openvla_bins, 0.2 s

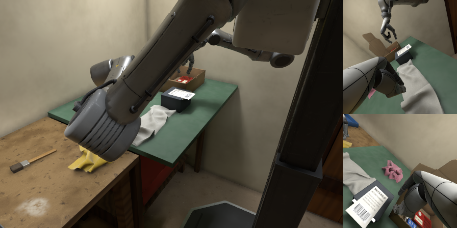R 59 -213 1128, -2 87 50, -94 -18 28, 17, tips 15 28 134, 17 74 136, 7 47 80, -11 43 71. L -135 -22 905, 4 78 62, -41 58 -71, 0, tips 17 -40 135, 18 -56 136, 7 -47 80, -11 -43 71. Base. Camera 1350, 3 -87 -50

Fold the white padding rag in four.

128 128 128 128 128 128 41 128 128 128 128 128 128 128 128 128 128 128 128 125 138 129 124 127 130 41 127 133 127 128 123 127 128 128 128 128 128 128 128 128 128
